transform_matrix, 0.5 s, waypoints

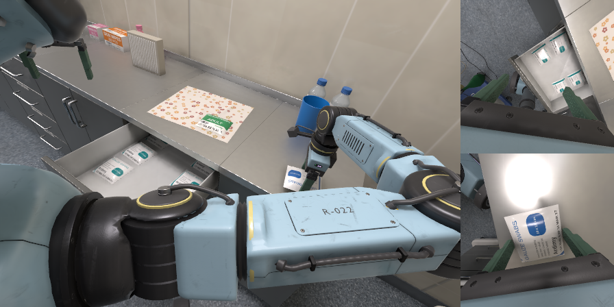R 248 -625 194, 1 1 -100, 85 -53 0, 98. L 515 16 386, 0 0 -100, 0 -100 0, 110. Camera -108 -254 656, 70 -24 -67, -22 -97 12
right matrix: 0.534 0.846 0.010 0.248 0.846 -0.534 0.010 -0.625 0.014 0.004 -1.000 0.194; gripper: 0.098
left matrix: 1.000 0.000 0.000 0.515 0.000 -1.000 0.000 0.016 0.000 0.000 -1.000 0.386; gripper: 0.110

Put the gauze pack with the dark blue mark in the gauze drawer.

right matrix: 0.582 0.813 0.006 0.316 0.813 -0.582 0.000 -0.458 0.003 0.005 -1.000 0.201; gripper: 0.096
